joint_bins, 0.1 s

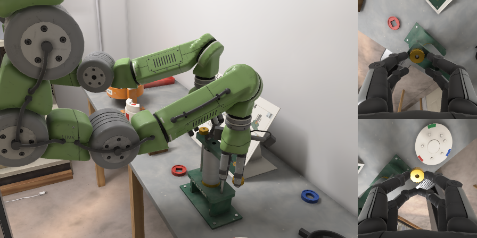R joints 3 -24 83 51 124 143 -105, 476 -222 231, 0 0 -100, -69 -72 0, 23, tips 19 -19 146, 18 20 146, -18 6 141, -18 -6 142. L joints -26 2 71 36 127 139 -81, 512 -12 245, 0 -1 -100, 59 -81 0, 36, tips 18 26 147, 18 -26 147, -18 -26 146, -18 26 146. Torso joints 813. Base. Camera 23 -776 756, 42 78 -46, 89 -46 2

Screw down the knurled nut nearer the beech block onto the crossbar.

128 128 128 128 128 128 128 17 128 128 128 128 128 128 128 128 128 128 128 128 128 135 117 134 124 133 169 73 128 128 128 128 128 128 128 128 128 128 128 128 128 128 128 128
